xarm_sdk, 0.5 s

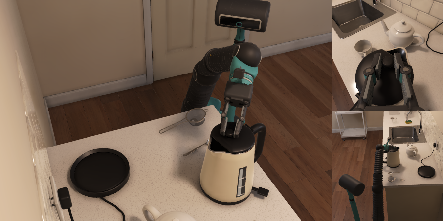R 618 305 1137, 90 10 -43, 11 -99 0, 23. Camera 1349 449 1824, -69 -31 -65, -40 91 -1
arm.set_servo_cartesian([617.9, 304.5, 1137.3, -180.0, -64.8, 6.3])
arm.set_gripper_position(202)

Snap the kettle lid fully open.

arm.set_servo_cartesian([610.7, 310.4, 1154.1, -201.4, -66.0, 25.0])
arm.set_gripper_position(154)
